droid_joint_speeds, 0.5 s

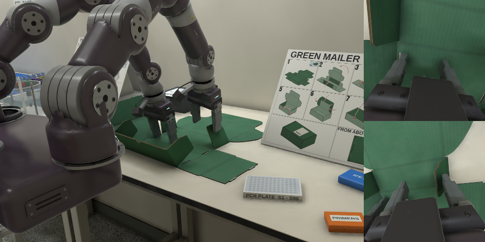R joints -13 51 -2 90 11 26 8, 569 -51 68, 24 14 -96, -5 -99 -15, 73. L joints -16 45 12 95 -8 16 19, 509 74 17, 20 -1 -98, -7 -100 0, 69. Torso joints 727. Base. Camera -295 -754 448, 69 65 -32, 67 -74 -6

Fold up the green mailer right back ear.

[-0.02, 0.11, 0.08, -0.08, 0.60, -0.11, -0.50, 0.23, 0.00, 0.00, 0.00, 0.00, 0.00, 0.00, 0.00, 0.26, 0.000, 0.000, 0.000, 0.000]
